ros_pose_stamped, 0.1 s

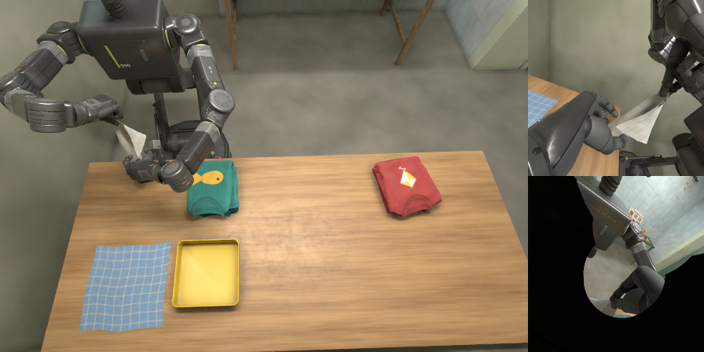R 416 12 357, -9 5 -99, -86 50 10, 0, tips 8 43 125, 17 51 125, 6 46 62, -10 43 56, -22 42 51. L 490 58 268, -81 -31 -50, -35 94 0, 22, tips 15 -20 124, 15 -72 125, 6 -44 73, -10 -40 65, -21 -39 59. Base. Camera 969 443 1074, -42 2 -91, 7 100 -1
right_pose: {position: {x: 0.4157, y: 0.0116, z: 0.3569}, orientation: {x: 0.500, y: -0.865, z: -0.045, w: 0.028}}
right_gripper: {position: 0.0000}
right_thumb: {thumb_x: 0.0083, thumb_y: 0.0429, thumb_z: 0.1249}
right_index: {index_x: 0.0167, index_y: 0.0508, index_z: 0.1254}
right_middle: {middle_x: 0.0063, middle_y: 0.0455, middle_z: 0.0623}
right_ring: {ring_x: -0.0100, ring_y: 0.0425, ring_z: 0.0558}
right_little: {little_x: -0.0218, little_y: 0.0419, little_z: 0.0507}
left_pose: {position: {x: 0.4897, y: 0.0577, z: 0.2685}, orientation: {x: 0.153, y: -0.851, z: 0.091, w: 0.494}}
left_gripper: {position: 0.0224}
left_thumb: {thumb_x: 0.0151, thumb_y: -0.0205, thumb_z: 0.1242}
left_index: {index_x: 0.0153, index_y: -0.0721, index_z: 0.1254}
left_middle: {middle_x: 0.0065, middle_y: -0.0436, middle_z: 0.0732}
left_ring: {ring_x: -0.0098, ring_y: -0.0402, ring_z: 0.0651}
left_little: {little_x: -0.0211, little_y: -0.0390, little_z: 0.0592}
base: {forward: 0.0000, left: 0.0000, turn_left: 0.000}

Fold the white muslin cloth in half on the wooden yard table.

right_pose: {position: {x: 0.4157, y: 0.0117, z: 0.3567}, orientation: {x: 0.500, y: -0.865, z: -0.044, w: 0.028}}
right_gripper: {position: 0.0005}
right_thumb: {thumb_x: 0.0175, thumb_y: 0.0680, thumb_z: 0.1156}
right_index: {index_x: 0.0211, index_y: 0.0295, index_z: 0.1159}
right_middle: {middle_x: 0.0064, middle_y: 0.0453, middle_z: 0.0624}
right_ring: {ring_x: -0.0101, ring_y: 0.0428, ring_z: 0.0555}
right_little: {little_x: -0.0214, little_y: 0.0419, little_z: 0.0507}
left_pose: {position: {x: 0.4729, y: 0.0516, z: 0.2604}, orientation: {x: 0.154, y: -0.851, z: 0.092, w: 0.494}}
left_gripper: {position: 0.0180}
left_thumb: {thumb_x: 0.0149, thumb_y: -0.0228, thumb_z: 0.1244}
left_index: {index_x: 0.0153, index_y: -0.0681, index_z: 0.1254}
left_middle: {middle_x: 0.0064, middle_y: -0.0436, middle_z: 0.0747}
left_ring: {ring_x: -0.0098, ring_y: -0.0402, ring_z: 0.0666}
left_little: {little_x: -0.0211, little_y: -0.0399, little_z: 0.0596}
